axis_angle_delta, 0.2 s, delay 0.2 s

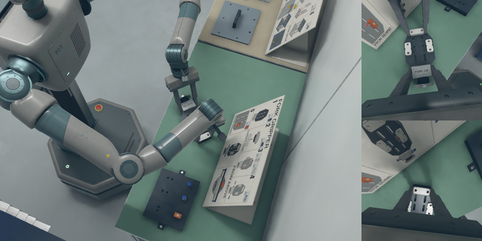R 642 -9 27, -5 5 -100, -70 -72 0, 53. L 532 97 34, 29 -28 -92, -69 -72 0, 60. Base. Camera 770 -591 1415, -16 40 -90, 94 35 -1

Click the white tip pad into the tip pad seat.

right position: -0.1 0.1 -1.5; rotation: -0.10 -0.15 -0.98 0.5; gripper: 4.3
left position: 0.0 0.0 0.1; rotation: -0.39 -0.86 -0.33 0.1; gripper: 5.0
base: 0.0 0.0 0.0
